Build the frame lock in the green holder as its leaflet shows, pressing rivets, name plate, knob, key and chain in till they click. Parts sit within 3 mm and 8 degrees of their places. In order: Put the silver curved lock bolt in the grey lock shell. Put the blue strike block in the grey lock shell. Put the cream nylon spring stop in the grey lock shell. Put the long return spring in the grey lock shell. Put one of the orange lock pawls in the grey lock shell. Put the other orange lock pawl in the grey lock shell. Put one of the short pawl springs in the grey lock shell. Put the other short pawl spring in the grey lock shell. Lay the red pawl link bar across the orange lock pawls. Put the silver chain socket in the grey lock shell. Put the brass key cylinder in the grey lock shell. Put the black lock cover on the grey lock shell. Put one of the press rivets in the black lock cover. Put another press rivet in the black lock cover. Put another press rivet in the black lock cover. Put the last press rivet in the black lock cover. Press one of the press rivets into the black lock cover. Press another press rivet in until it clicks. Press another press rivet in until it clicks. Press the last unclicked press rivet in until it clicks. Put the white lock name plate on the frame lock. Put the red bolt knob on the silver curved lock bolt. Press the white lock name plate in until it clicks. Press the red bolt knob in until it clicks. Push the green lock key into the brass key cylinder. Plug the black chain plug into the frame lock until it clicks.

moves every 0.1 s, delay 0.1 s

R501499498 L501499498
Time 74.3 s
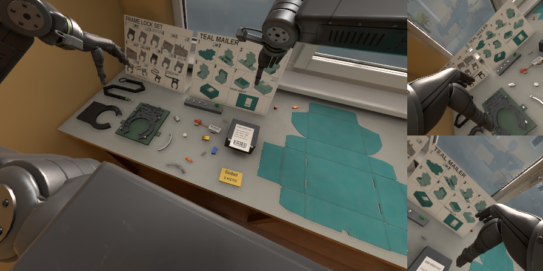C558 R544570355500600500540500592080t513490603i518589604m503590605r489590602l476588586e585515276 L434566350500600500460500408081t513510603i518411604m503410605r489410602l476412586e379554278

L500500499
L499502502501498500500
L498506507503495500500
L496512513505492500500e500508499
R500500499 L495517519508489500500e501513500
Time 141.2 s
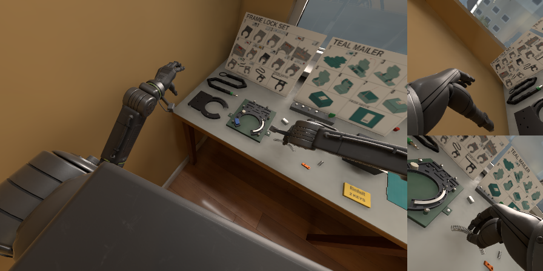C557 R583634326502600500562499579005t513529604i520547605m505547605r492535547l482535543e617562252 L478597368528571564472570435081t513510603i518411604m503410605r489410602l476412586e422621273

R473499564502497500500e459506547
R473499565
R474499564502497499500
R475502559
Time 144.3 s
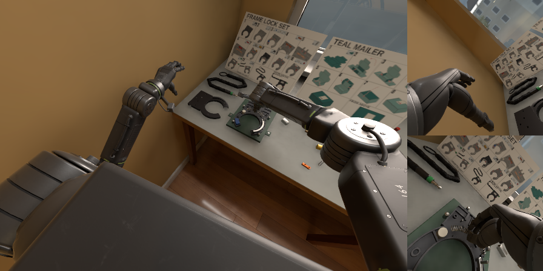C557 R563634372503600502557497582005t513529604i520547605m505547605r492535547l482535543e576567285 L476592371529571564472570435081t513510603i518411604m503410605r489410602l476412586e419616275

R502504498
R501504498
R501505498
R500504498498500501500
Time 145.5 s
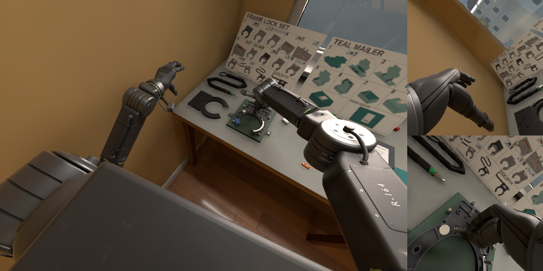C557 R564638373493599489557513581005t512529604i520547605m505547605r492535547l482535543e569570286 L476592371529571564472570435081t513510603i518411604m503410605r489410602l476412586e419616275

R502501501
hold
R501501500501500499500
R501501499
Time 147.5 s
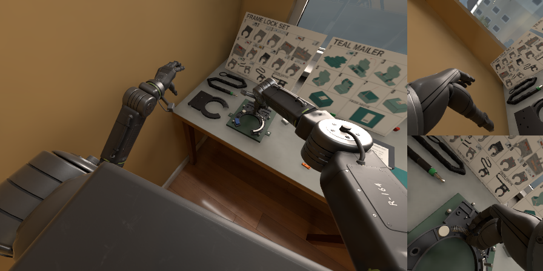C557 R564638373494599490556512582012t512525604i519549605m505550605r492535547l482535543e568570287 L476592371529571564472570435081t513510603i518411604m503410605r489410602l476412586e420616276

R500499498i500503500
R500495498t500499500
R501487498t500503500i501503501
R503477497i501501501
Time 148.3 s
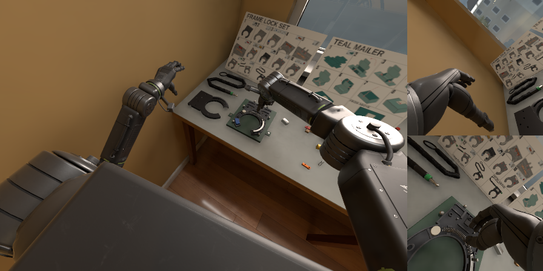C557 R567630371494599491556511582016t513524604i520553605m505553605r492535549l482534545e576566285 L476592371529571564472570435081t513510603i518411604m503410605r489410602l476412586e420616275

R517493486r500500502l500500503
R510496491r500500502l500500501
Rl501499502
R501499498l500500501
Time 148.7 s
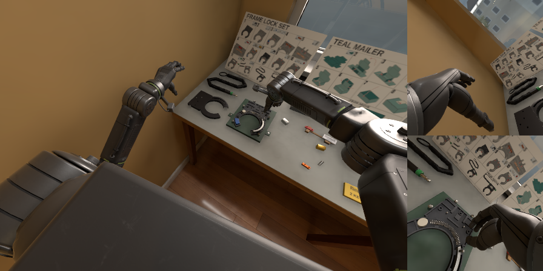C558 R568631366494599491557511582016t513524604i520554605m505553605r492534553l482533548e581567280 L472595370529571564471570435081t513510603i518411604m503410605r489410602l476412586e415620275

Rr500500502l500500501
Rl500500501
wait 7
R505496490t500496500i500504500m500505500
R510493481501501500500
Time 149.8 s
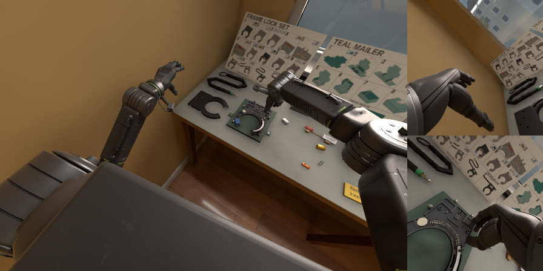C558 R569631366494599490557511582016t513524604i520554605m505553605r492534555l482533550e581567280 L472595370529571564471570435081t513510603i518411604m503410605r489410602l476412586e415620275

R518492468t500497500
R523494457502502499500
R528498448502502499500
R530501443502503499500e547496455
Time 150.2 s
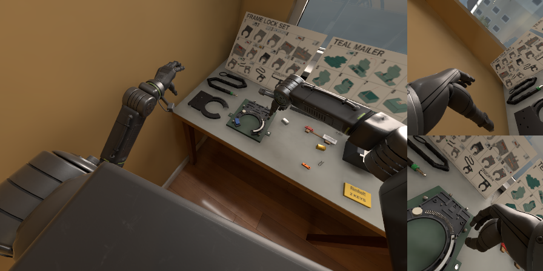C558 R573629357495600492558510581024t513521604i520557605m505558605r492534556l482533550e592566273 L472595370529571564471570435081t513510603i518411604m503410605r489410602l476412586e415620275

R532503440502503499500e544495452
R532503439502503499500e540496449
R532504439501502499500e536496447
R532504439501502499500e532497444
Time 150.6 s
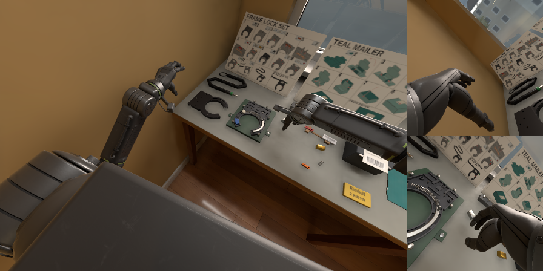C558 R583630339496600496560506580024t513521604i520558605m505558605r492534556l482533550e607564257 L472595370529571564471570435081t513510603i518411604m503410605r489410602l476412586e415620275

R532504439501503499500e527497444
R531505439501503499500e523497442
R529509444501503498500e517500447
R525514451501502498500e512502453
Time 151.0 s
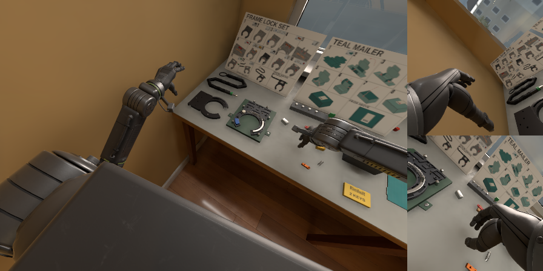C557 R600633318498600498562503578024t513521604i520558605m505558605r492534556l482533550e624565238 L478597368528571564472570435081t513510603i518411604m503410605r489410602l476412586e422621273

R519520462501502499500e507504465
R514522473
R509519482501501500500
R505514489
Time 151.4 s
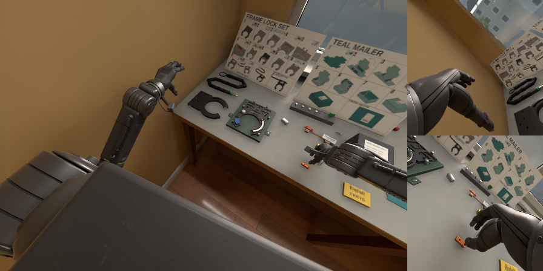C557 R605633307499600500564501577024t513521604i520558605m505558605r492534556l482533550e624561226 L476592371529571564472570435081t513510603i518411604m503410605r489410602l476412586e419616276

R502508493
hold
hold
hold
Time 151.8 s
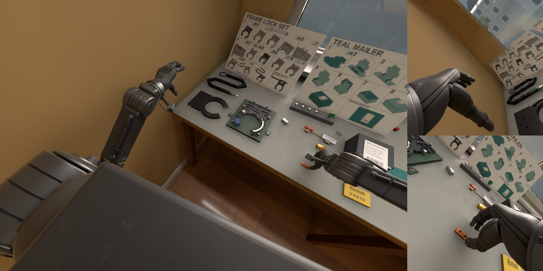C557 R609642302499600500564500577024t513521604i520558605m505558605r492534556l482533550e627567222 L478597368528571564472570435081t513510603i518411604m503410605r489410602l476412586e422621273

hold
hold
hold
hold
hold
R499499500
hold
hold
R499500500
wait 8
R496502501500502499500
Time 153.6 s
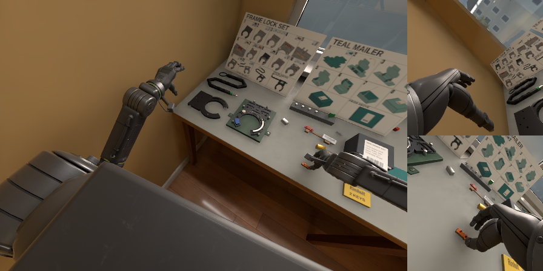C557 R609643302499600500564500577024t513521604i520558605m505558605r492534556l482533550e627567223 L478597368528571564472570435081t513510603i518411604m503410605r489410602l476412586e422621273

R493505503500504499500
R492511505500504499500
R493514505500504499500
R495513503
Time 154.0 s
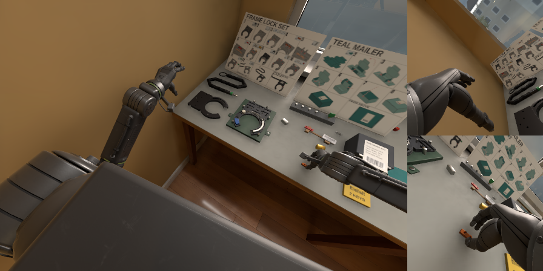C557 R607645304500600500567500575024t513521604i520558605m505558605r492534556l482533550e626569225 L478597369528571564472570435081t513510603i518411604m503410605r489410602l476412586e422621273

R497509501
R499505500
hold
hold
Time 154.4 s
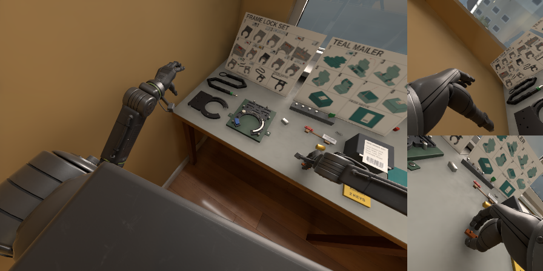C557 R606648304501600500568500573024t513521604i520558605m505558605r492534556l482533550e625571228 L478597368528571564472570435081t513510603i518411604m503410605r489410602l476412586e422621273

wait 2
Rt500502500i500497500m500498500
Rt500505500i500495500m500496500
hold
R500500499i500495500m500496500
R500500499t500504500i500495500m500496500
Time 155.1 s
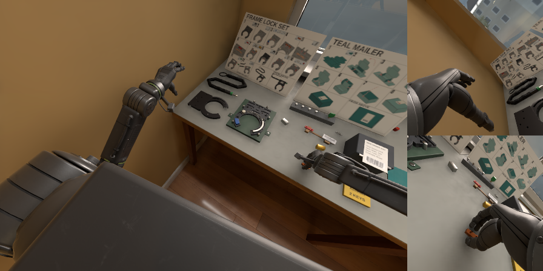C557 R606648304500600500568500573018t513523604i520554605m505555605r492534556l482533550e625571228 L478597368528571564472570435081t513510603i518411604m503410605r489410602l476412586e422621273

Rt500504500i500495500m500496500
Rt500505500i500495500m500496500
Rt500505500i500495500m500496500
Rt500506500i500494500m500496501
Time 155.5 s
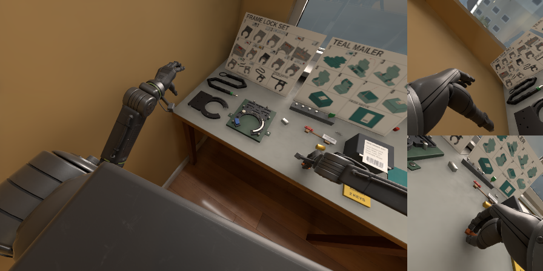C557 R606648304500600500568500573010t513526605i520548605m505550605r492534556l482533550e625571228 L478597369528571564472570435081t513510603i518411604m503410605r489410602l476412586e422621273

Rt500506500m500496501
Rt500502499i499499499m500495500
Rt500507498i499496499m500498499
Rt501512496i498494498m500497497r500500498l500500498
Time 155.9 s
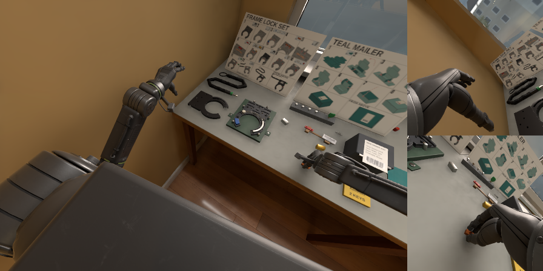C557 R606648304500600500568500573006t513527606i521545606m505547606r492534556l482533550e625571228 L478597369528571564472570435081t513510603i518411604m503410605r489410602l476412586e422621273

Rt501517495i498492497m500496497l501500498
Rr500500497
Rt502515495m499495497l501501498
Rr500500498
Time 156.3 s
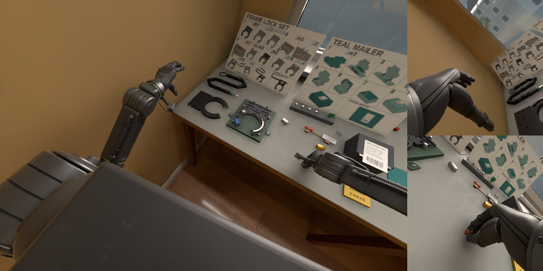C557 R606648304500600500568500573004t512529605i520545606m506547605r492534553l482533548e625571228 L478597369528571564472570435081t513510603i518411604m503410605r489410602l476412586e422621273

Rm499494497r500500498l500500498
hold
Rr500500498l500500498
hold
R500498499r500500498l500500498
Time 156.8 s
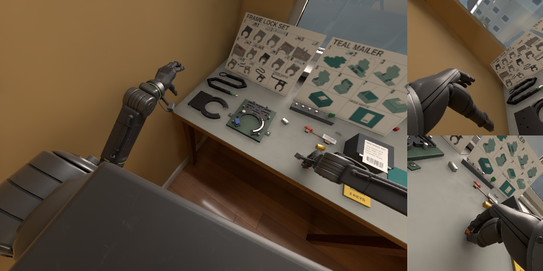C557 R606648304500600500568500573004t512529605i520545606m505547605r492534550l482533545e625571228 L478597369528571564472570435081t513510603i518411604m503410605r489410602l476412586e422621273

R500493500
R499484502r500501498l500501498
R497473504e503487500
R493466513500499500500e501486509
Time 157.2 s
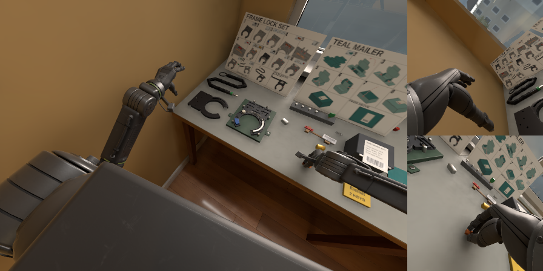C557 R604640306500600500568500573004t512529605i520545606m505547605r492535548l482534543e623566229 L476592371529571564472570435081t513510603i518411604m503410605r489410602l476412586e419616276

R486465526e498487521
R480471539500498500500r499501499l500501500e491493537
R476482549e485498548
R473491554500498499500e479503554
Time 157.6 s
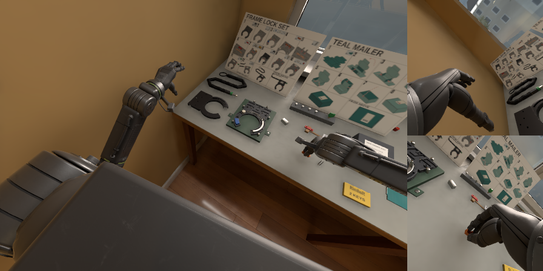C557 R599630316500600500567500574003t512530605i520545606m505546604r492536547l482535543e622561235 L476592371529571564472570435081t513510603i518411604m503410605r489410602l476412586e419616276

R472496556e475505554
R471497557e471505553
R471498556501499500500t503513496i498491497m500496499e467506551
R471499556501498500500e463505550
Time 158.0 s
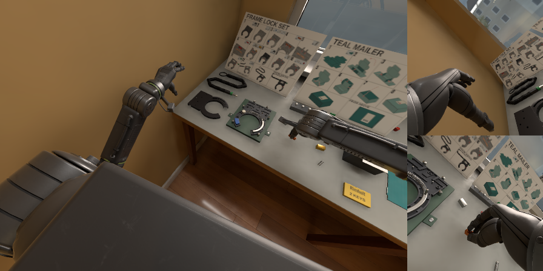C557 R590628334501600499566500575003t512530605i521545606m505546605r491536547l482535543e615562253 L476592371529571564472570435081t513510603i518411604m503410605r489410602l476412586e419616276

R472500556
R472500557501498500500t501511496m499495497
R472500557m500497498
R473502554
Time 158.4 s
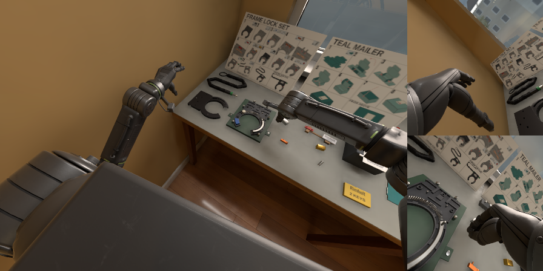C557 R581628354501600499565500576000t512537603i520541605m505543604r491536547l482535543e602564269 L476592371529571564472570435081t513510603i518411604m503410605r489410602l476412586e419616275

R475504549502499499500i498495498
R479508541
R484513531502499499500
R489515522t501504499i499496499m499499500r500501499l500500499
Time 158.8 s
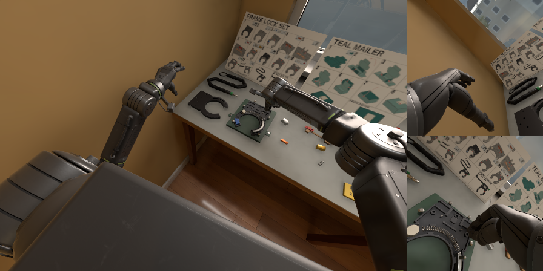C558 R569634369501600499564500576000t512537603i520541605m505543604r491536547l482535543e580570279 L472595370529571564471570435081t513510603i518411604m503410605r489410602l476412586e415620275

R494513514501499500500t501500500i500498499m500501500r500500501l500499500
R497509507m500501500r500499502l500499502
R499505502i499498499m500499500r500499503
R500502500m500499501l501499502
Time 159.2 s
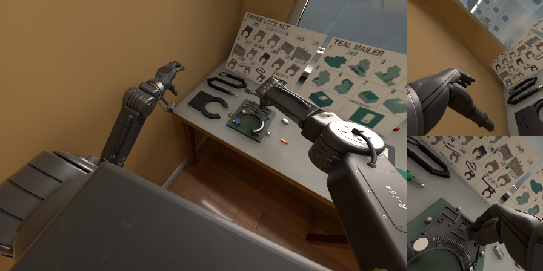C558 R567638374501600500564500577000t512534603i520540605m505544604r491535548l481534544e568574284 L472595370529571564471570435081t513510603i518411604m503410605r489410602l476412586e415620275

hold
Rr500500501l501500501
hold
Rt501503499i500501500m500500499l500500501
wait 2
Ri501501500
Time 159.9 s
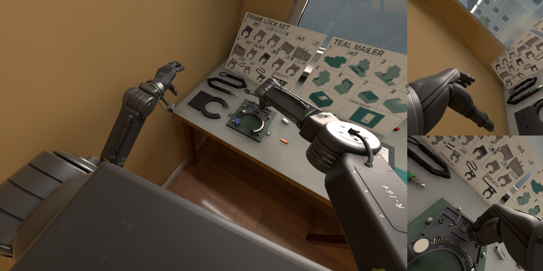C558 R567638374501600500564499577000t512534603i520539605m505544604r491535551l482534546e567574284 L472595370529571564471570435081t513510603i518411604m503410605r489410602l476412586e415620275

hold
R501499498
hold
hold
R501499498
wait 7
R502496495
R503492492
R506486487
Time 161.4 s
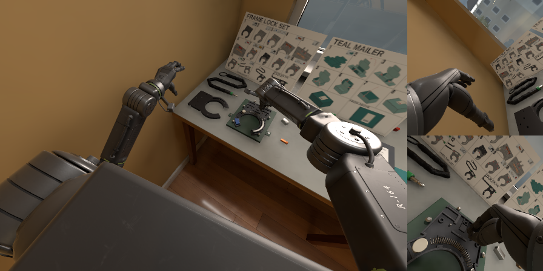C558 R567638374501600500564499577000t512534603i520539605m505544604r491535551l482534546e568574284 L472595370529571564471570435081t513510603i518411604m503410605r489410602l476412586e415620275

R508482483e530487491
R508481482
R507484484
R505489489
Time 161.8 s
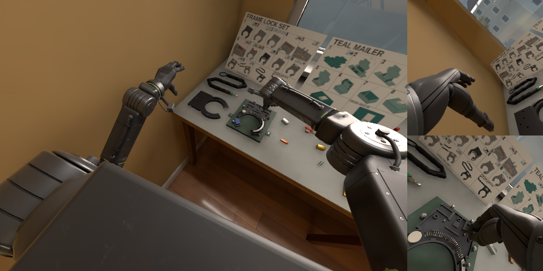C558 R569633370501600501564499577000t512534603i520539605m505544604r491535551l482534546e577571281 L472595370529571564471570435081t513510603i518411604m503410605r489410602l476412586e415620275

hold
R501497497500500500500
hold
hold
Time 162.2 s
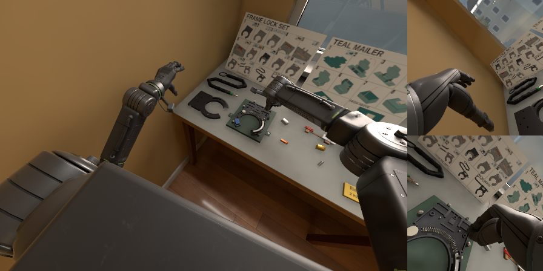C557 R576632367501600500563499578000t512534603i520539605m505544604r491535551l482534546e588571279 L478597368528571564472570435081t513510603i518411604m503410605r489410602l476412586e422621272

hold
Rt501502500i500503501m500499500
Rt501492502i501513503m499494494r500499501
Rt500476504i500527504m499489480l501500501
Rt500469502i496540500m499492467r500499503l500500501
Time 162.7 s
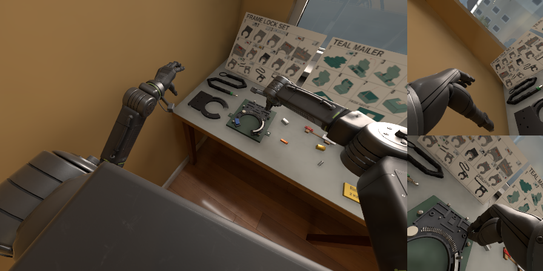C557 R575628371501600500564499577000t512531605i520545606m505540601r492535551l482534546e586566283 L477593375529571564471570435081t513510603i518411604m503410605r489410602l476412586e420617280

Rt501466498i495534498m501499467r500499504l501499502
Rt501475496i496522497m501503480l500499502
Ri496515496l500499502
Rm500501497
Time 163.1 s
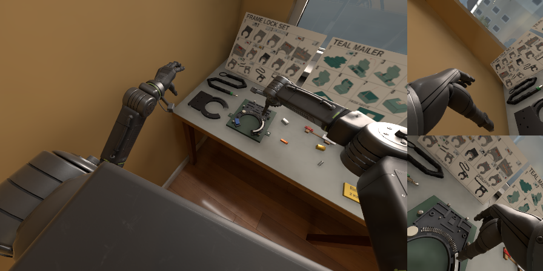C557 R575628371501600500564499577052t513494604i516582606m505536565r492533555l482533548e586566283 L477593375529571564471570435081t513510603i518411604m503410605r489410602l476412586e420617280

Rl500500501
hold
R501499498500498500500t500504501i499494501
R503498495500495501500t500510501i500489501
R505496492501491502500t500515501i500489501
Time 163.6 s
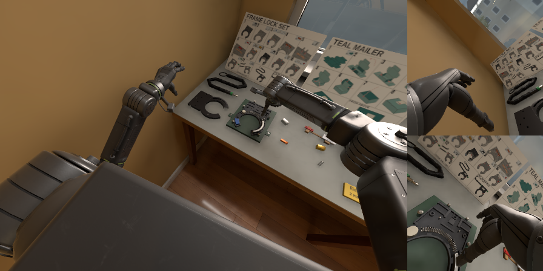C557 R575628371501600500564499577058t513491604i513588604m505536563r492534555l482532549e586566283 L477593375529571564471570435081t513510603i518411604m503410605r489410602l476412586e420617280

R508494488501487503500t500512500i500488500
R510494485501483503500t500510500i500494500
R511495483501480504500t500504500i500494500
R512496482501478504500i500498500
